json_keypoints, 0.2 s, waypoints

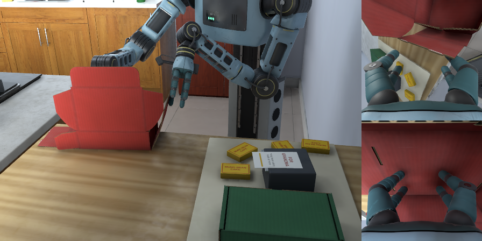R 579 -99 21, 16 13 -98, -63 78 0, 64, tips 19 -40 131, 19 40 131, -19 40 131, -19 -40 131. L 416 63 135, 56 29 -77, -49 -63 -60, 87, tips 18 52 131, 19 -52 131, -19 -52 131, -19 52 131. Base. Camera 1214 876 616, -63 -64 -44, -70 72 -3
{"right": {"points": [560.2, -114.2, 138.7, 605.3, -132.0, 21.1, 552.5, -66.3, 21.1], "thumb": [18.7, -40.2, 130.9], "index": [18.6, 40.3, 130.9], "middle": [-18.6, 39.6, 131.3], "ring": [-18.6, -39.7, 131.3]}, "left": {"points": [348.2, 28.1, 227.8, 389.5, 28.9, 103.1, 442.4, 96.4, 166.8], "thumb": [18.4, 51.5, 130.9], "index": [18.6, -51.5, 130.9], "middle": [-18.6, -51.7, 130.9], "ring": [-18.6, 51.7, 131.2]}, "base": [0.0, 0.0, 0.000]}

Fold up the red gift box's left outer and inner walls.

{"right": {"points": [557.9, -115.3, 128.6, 605.0, -134.4, 11.3, 549.7, -65.7, 11.0], "thumb": [18.8, -40.2, 131.4], "index": [18.6, 44.0, 131.9], "ring": [-18.6, -40.1, 131.3]}, "left": {"points": [358.9, 17.4, 218.0, 408.8, 29.2, 103.7, 444.0, 74.6, 146.2], "thumb": [18.3, 31.2, 130.9], "index": [18.6, -32.1, 131.1], "middle": [-18.6, -32.2, 131.1], "ring": [-18.6, 33.4, 131.4]}, "base": [0.1, 0.0, 0.001]}
